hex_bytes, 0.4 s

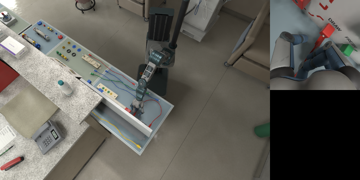R -32 1407 414, -21 86 -48, -79 14 59, 46, tips 0 -39 158, -16 0 125, 0 26 157, 23 0 96. Base. Camera 2247, -3 91 41, 100 3 0

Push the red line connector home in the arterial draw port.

7FD7FB7F8800800800D7B8008AD82780080080080078E808800800800800800800
